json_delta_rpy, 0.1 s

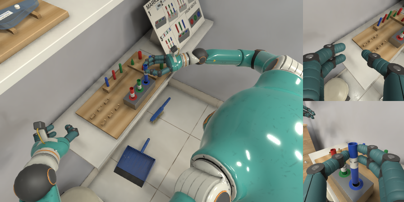R 513 -45 137, 51 86 -1, 86 -51 -2, 11, tips 0 -15 145, 12 14 147, -12 14 147. L 474 372 223, 70 -43 -57, -54 -84 -2, 29, tips 0 24 145, 12 -23 146, -12 -22 146. Base. Camera 64 391 790, 40 -41 -82, -73 -69 -2

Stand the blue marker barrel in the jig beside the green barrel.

{"right": {"position": {"x": 0.0, "y": 0.1, "z": -1.8}, "rotation": {"roll": 0.0, "pitch": -0.7, "yaw": 0.0}, "grip": 0.00}}
